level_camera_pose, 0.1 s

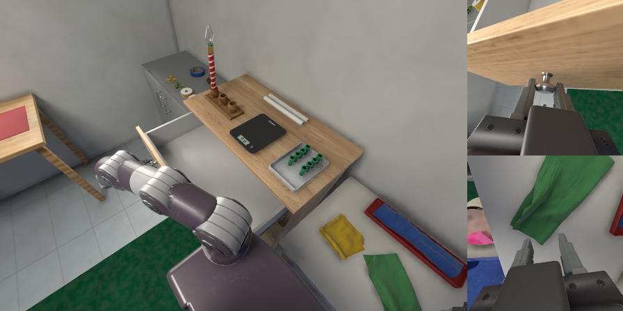R 565 686 -39, 5 100 2, 67 -5 74, 45. L -400 774 543, 33 62 71, 53 50 -69, 34. Base. Head 52 52. Camera 827, 0 79 61, 100 0 0
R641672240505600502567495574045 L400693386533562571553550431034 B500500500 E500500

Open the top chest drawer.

R641671240505600502567495574045 L398694384532563571553550432000 E499500
